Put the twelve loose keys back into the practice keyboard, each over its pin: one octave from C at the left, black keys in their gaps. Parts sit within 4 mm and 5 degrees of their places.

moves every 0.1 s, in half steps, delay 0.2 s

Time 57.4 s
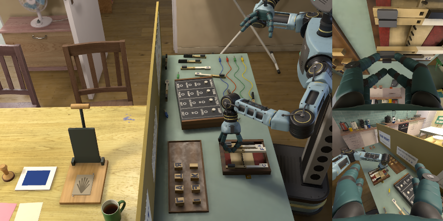C542 R594694598452539421416504554112t519434631i519566631m481566631r481434631e622729692 L560793507502589455600497499026t519520631i519478631m481493627r481508627e622735487

L501512502501502496500
L502512501
L502512501501500498500
L502514501
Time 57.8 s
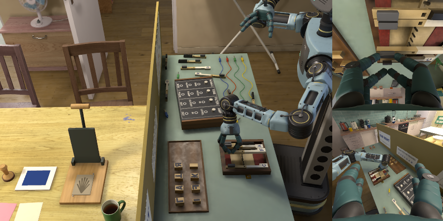C542 R594694598452539421416504554112t519434631i519566631m481566631r481434631e622729692 L560795507503589455600496498026t519520631i519478631m481493627r481508627e621736488

L501514502
L503512503
L503512503499500502500
L504512501499500504500
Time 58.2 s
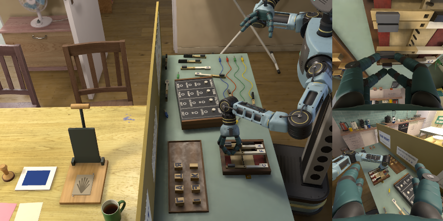C542 R594694598452539421416504554112t519434631i519566631m481566631r481434631e622729692 L560798507504589455600495498026t519520631i519478631m481493627r481508627e620738489

L504512501501500504500
L504510501501500504500
L504506501501500504500
hold
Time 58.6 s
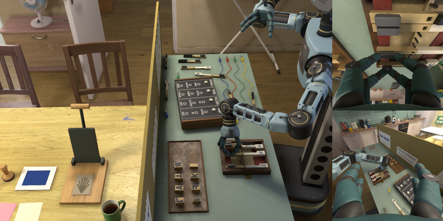C542 R594694598452539421416504554112t519434631i519566631m481566631r481434631e622729692 L560800507502589455600497498026t519520631i519478631m481493627r481508627e621738488

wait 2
Lt500493498i500510497
Lt500498500i500502500
Lt500502500i500499500m500498500r500502500
Lt500504500i500497500m500496500r500504500
Lt500507500i500494500m500490502r500510502
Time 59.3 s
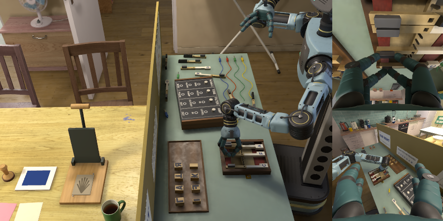C542 R594694598452539421416504554112t519434631i519566631m481566631r481434631e622729692 L560800507501590455600498498028t519521631i519477631m481492627r481508627e621738488

Lt500506500i500494500m500486503r500514503
Lt500502500i500498500m500487503r500513503
Lm500490502r500510502
L501496502t500501500i500499500m500492501r500508501
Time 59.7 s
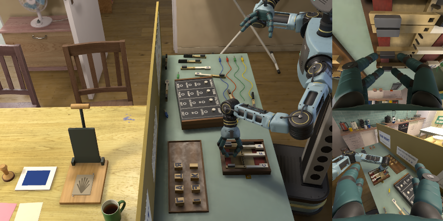C542 R594694598452539421416504554112t519434631i519566631m481566631r481434631e622729692 L560800507501590455600498498040t519528631i519471631m481480629r481520629e621738488

L501488502i500499500m500494501r500506501
L505478505500502500500
L509464513502506501500
L516456527506514500500
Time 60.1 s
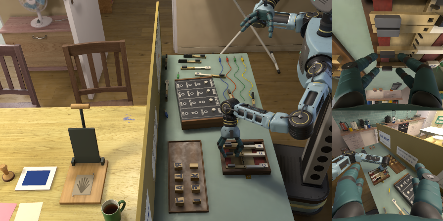C542 R594694598452539421416504554112t519434631i519566631m481566631r481434631e622729692 L560800508501590455600498498041t519528631i519471631m481473631r481527631e621738488

L523458545513524499500m500499500
L532470560517532498500
L536484574519538497500
L539494579522542495500
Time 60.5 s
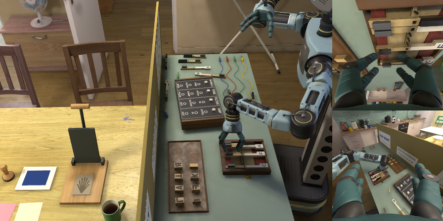C542 R594694598452539421416504554112t519434631i519566631m481566631r481434631e622729692 L563793513497592460599498488041t519529631i519471631m481471631r481529631e623735486

L542500584522544494500
L543502586523544492500e503490497
L543502586523544490500
L545502586523544490500
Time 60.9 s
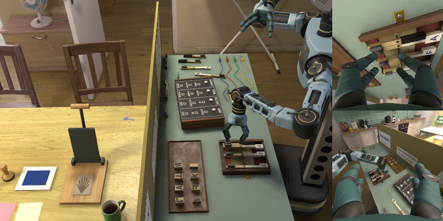C542 R594694598452539421416504554112t519434631i519566631m481566631r481434631e622729692 L569793526491596472594499465041t519529631i519471631m481471631r481529631e625733485

L546502585522544487500
L546502585522544487500
L548502585521544485500
L548500585519544484500
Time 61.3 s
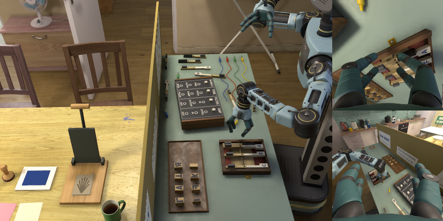C542 R594694598452539421416504554112t519434631i519566631m481566631r481434631e622729692 L576793540492599486582498443041t519529631i519471631m481471631r481529631e624733485

L548500585519544484500
L548498585517544484500
L548498583515544481500
L548498583515546481500
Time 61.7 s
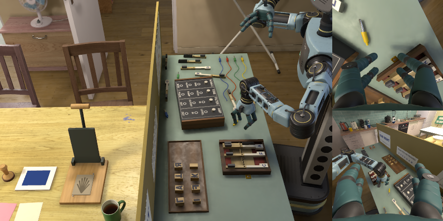C542 R594694598452539421416504554112t519434631i519566631m481566631r481434631e622729692 L583794553499600497566499425041t519529631i519471631m481471631r481529631e621736488

L548498583513546481500
L549498581513544481500
L551496580512544478500
L551496580510544478500
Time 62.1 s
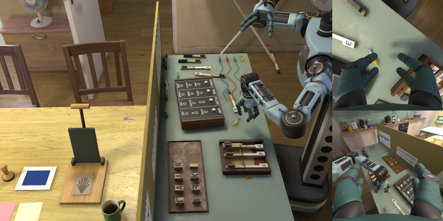C542 R594694598452539422416504554112t519434631i519566631m481566631r481434631e622729692 L591793566509600503546499411041t519529631i519471631m481471631r481529631e615742494

L551496580508544477500e452532566
L549496579506544477500
L547496579506544477500
L548496577504544476500
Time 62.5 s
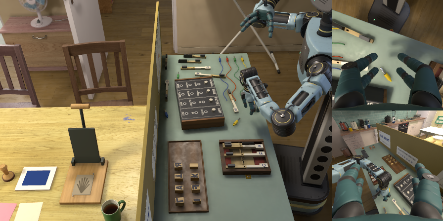C542 R594694598452539422416504554112t519434631i519566631m481566631r481434631e622729692 L598793577521598505526499403041t519529631i519471631m481471631r481529631e610746501

L547498574504544478500
L544502568501540480500e462514581
L539512556501534482500e468504568
L528520543502524486500e476500552
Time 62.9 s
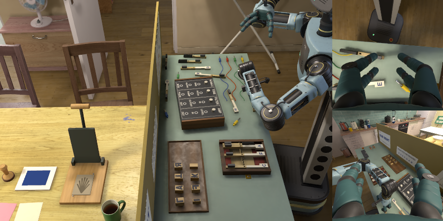C542 R594694598452539422416504554112t519434631i519566631m481566631r481434631e622729692 L605793589534594500502499400041t519529631i519471631m481471631r481529631e602751513

L518522525500516492500
L511520513501508496500
hold
hold
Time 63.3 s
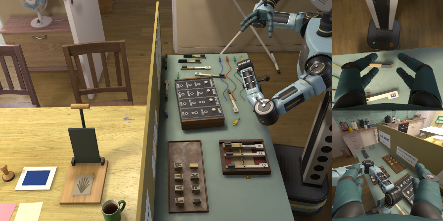C542 R594694598452539421416504554112t519434631i519566631m481566631r481434631e622729692 L609796596540591495488500401041t519529631i519471631m481471631r481529631e598752523

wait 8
L501500498
hold
hold
L502500501
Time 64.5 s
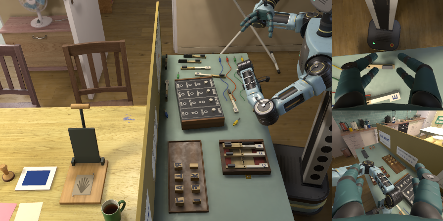C542 R594694598452539421416504554112t519434631i519566631m481566631r481434631e622729692 L610797596540591495488500401041t519529631i519471631m481471631r481529631e598753523

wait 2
L502510501
L504522501
L504534501
L504540501
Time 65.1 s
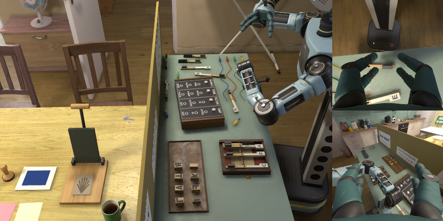C542 R594694598452539421416504554112t519434631i519566631m481566631r481434631e622729692 L610797596540591495488500401041t519529631i519471631m481471631r481529631e598753523

L502536501
L502530501t500494500i500506500m500506500r500494500
L502520501t500498500i500502500m500502500r500498500
Lt500496500i500508499m500507499r500493499
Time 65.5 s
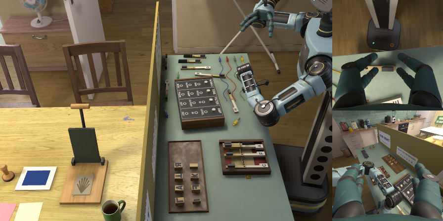C542 R594694598452539421416504554112t519434631i519566631m481566631r481434631e622729692 L610803596541591495488500401041t519529631i519471631m481471631r481529631e599755523

Lt500496500i500505500m500505500r500495500
Li500505500
Lt500495500i500504500m500501500r500499500
Lt500496500i500504500m500499500r500501500
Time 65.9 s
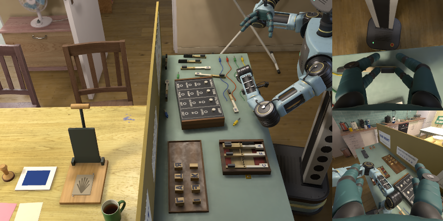C542 R594694598452539421416504554112t519434631i519566631m481566631r481434631e622729692 L610805596541591495487500401028t519523631i519478631m481477631r481523631e600756524

Lt500499499i500502499m500503499r500497499
Lt500497499i500507498m500510498r500491498
L502492499t500494498i500511496m500515496r500485496
L502484499t500493498i500511496m500515495r500485495
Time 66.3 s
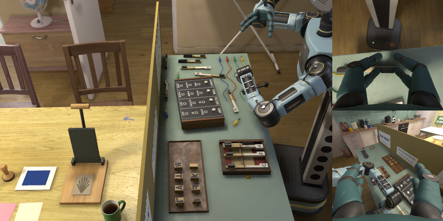C542 R594694598452539421416504554112t519434631i519566631m481566631r481434631e622729692 L610805596540591495487500401021t519519631i519481631m481477631r481523631e600756524

L502474501
L502466501t500498499
L502464501i500501500
L502466499
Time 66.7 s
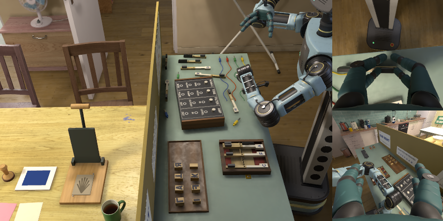C542 R594694598452539421416504554112t519434631i519566631m481566631r481434631e622729692 L610804596540591495488500401004t519512628i519492627m481479631r481521631e599755523

L502476501
hold
hold
hold
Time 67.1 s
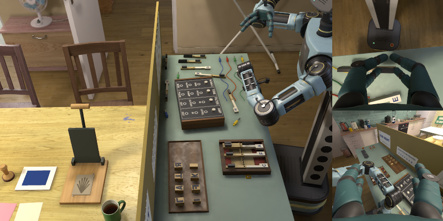C542 R594694598452539421416504554112t519434631i519566631m481566631r481434631e622729692 L610798596540591495488500401003t519512628i519493627m481479631r481521631e598753523

hold
L498492491500504500500
L491482481500508500500
L480468459500518500500e495470478
L470458440500528500500e491446464
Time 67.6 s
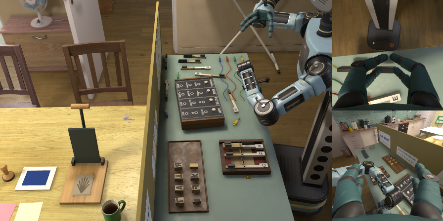C542 R594694598452539421416504554112t519434631i519566631m481566631r481434631e622729692 L609797595540591494486500401003t519512628i519493627m481479631r481521631e598753523

L459460421500540500500e491428454
L452468407500546500500e499432448
L448480399500550500500e508438446
L445490396500550500500e514446446
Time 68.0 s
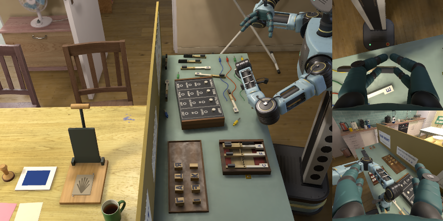C542 R594694598452539421416504554112t519434631i519566631m481566631r481434631e622729692 L603791584539591488468501405003t519512628i519493627m481479631r481521631e597744516

L443494396500552500500e520458447
L443498396500552500500e523466452
L443498396498552499500
L443498394498552501500
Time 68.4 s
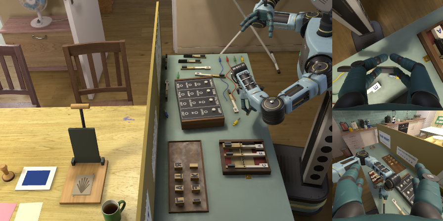C542 R594694598452539421416504554112t519434631i519566631m481566631r481434631e622729692 L595790570535592480447501415003t519512628i519493627m481479631r481521631e599737509

L443498396498552501500
L443498396498552501500
L443498396498552499500
L443498396498552499500
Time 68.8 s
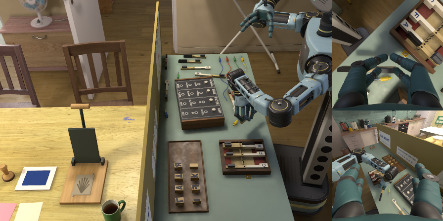C542 R594694598452539421416504554112t519434631i519566631m481566631r481434631e622729692 L585790551527592470423501436003t519512628i519493627m481479631r481521631e605733500

L441498395500554500500
L440498397499554502500
L440498397499554502500
L442500398498552501500
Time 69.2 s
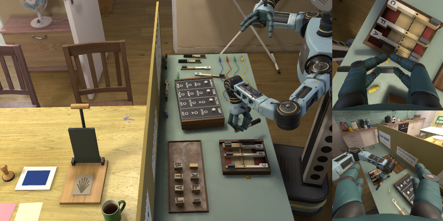C542 R594694598452539421416504554112t519434631i519566631m481566631r481434631e622729692 L576790537519592465410502457003t519512628i519493627m481479631r481521631e610731495

L444500400498552501500
L446500407498548501500
L453504421499542502500
L463508438499532502500
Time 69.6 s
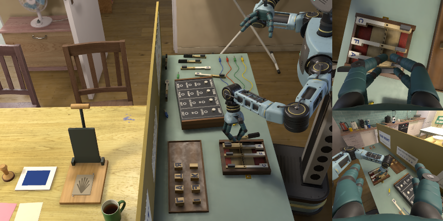C542 R594694598452539421416504554112t519434631i519566631m481566631r481434631e622729692 L566790519507592461401502487003t519512628i519493627m481479631r481521631e617729489

L478512459498522501500
L489512479
hold
hold
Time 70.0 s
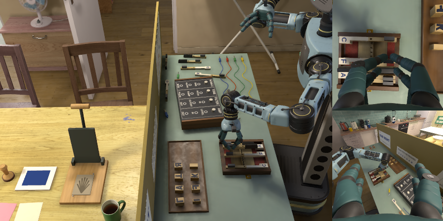C542 R594694598452539421416504554112t519434631i519566631m481566631r481434631e622729692 L561792510501592460400502501003t519512628i519493627m481479631r481521631e620728487

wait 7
L501496502
hold
hold
hold
hold
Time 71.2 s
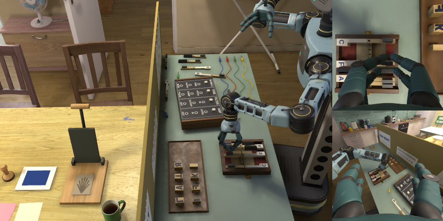C542 R594694598452539421416504554112t519434631i519566631m481566631r481434631e622729692 L560793510501591459400502502003t519512628i519493627m481479631r481521631e620729487

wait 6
L503502503501500498500
L501504502
L501510502501500496500
L502512501
L502514501501500496500
L501514502
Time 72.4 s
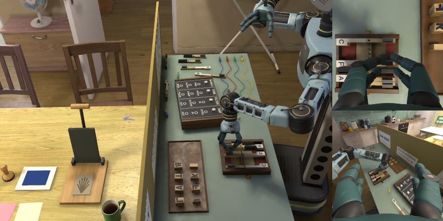C542 R594694598452539421416504554112t519434631i519566631m481566631r481434631e622729692 L560794510502591460400503502003t519512628i519493627m481479631r481521631e619729488

L501514502
L501512502
L502512501
L504512501
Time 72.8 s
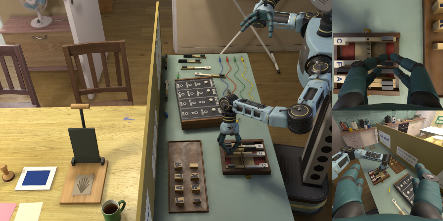C542 R594694598452539421416504554112t519434631i519566631m481566631r481434631e622729692 L560796510503592460400505502003t519512628i519493627m481479631r481521631e619730488

L504512501
L504512501499500502500
L504512501501500504500
L504512501500500506500
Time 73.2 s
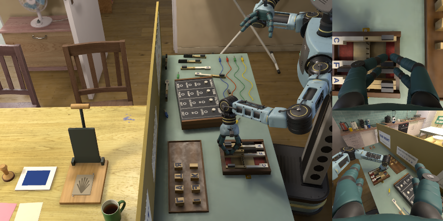C542 R594694598452539421416504554112t519434631i519566631m481566631r481434631e622729692 L560798510503592460400505502003t519512628i519493627m481479631r481521631e619730488

hold
hold
hold
hold
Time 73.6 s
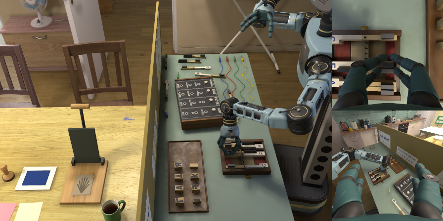C542 R594694598452539421416504554112t519434631i519566631m481566631r481434631e622729692 L560800510501592460400502502003t519512628i519493627m481479631r481521631e619730488

Lt500501500i500499500m500513496r500487496
Lt500506502i500493502m500507498r500493498
Lt500512503i500484504m500499500r500502500
Lt500514502i500482504m500495500r500506500
Lm500494500r500506500
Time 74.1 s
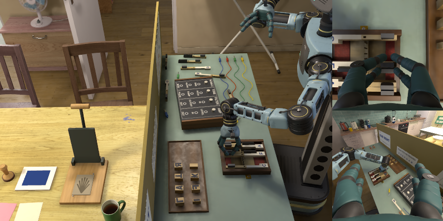C542 R594694598452539421416504554112t519434631i519566631m481566631r481434631e622729692 L560801510501592460400502502010t519515629i519489628m481478631r481521631e619730488

Li500492501
Lm500498500
hold
L504492501t500502500i500497500m500498500r500502500
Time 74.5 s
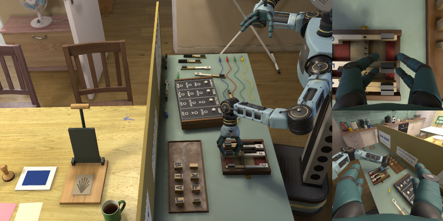C542 R594694598452539421416504554112t519434631i519566631m481566631r481434631e622729692 L560800510501592460400502502038t519527630i519474631m481472631r481527631e619730488

L503476503
L503452513
L500422537e486482507
L503406552
L502410548
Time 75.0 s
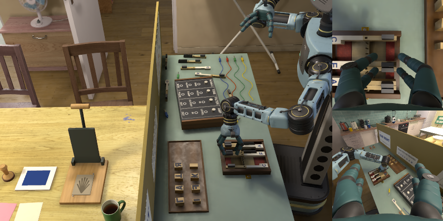C542 R594694598452539421416504554112t519434631i519566631m481566631r481434631e622729692 L560798510501592460400502502042t519529630i519471631m481471631r481529631e620730488

L502430532
L502458515
hold
hold
